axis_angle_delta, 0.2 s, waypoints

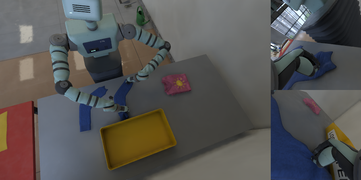R 553 56 11, 0 1 -100, 34 94 1, 1, tips 13 35 101, 17 48 104, 3 49 103. L 332 174 12, 0 0 -100, 37 93 0, 0, tips 13 -41 99, 18 -47 103, 3 -48 102. Base. Camera 791 25 998, -36 16 -92, 31 95 4

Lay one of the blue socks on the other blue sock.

right position: -0.1 -0.4 0.0; rotation: -0.64 -0.36 -0.68 0.6; gripper: 0.0; thumb: 0.3 1.8 -0.8; index: 0.0 -1.6 -0.7; middle: 0.1 -0.7 -0.2
left position: -0.1 -0.4 0.0; rotation: 0.12 -0.16 0.98 0.3; gripper: 0.5; thumb: -0.1 1.0 0.6; index: 0.0 -0.2 0.3; middle: 0.0 0.0 0.3
base: 0.0 -0.1 0.0
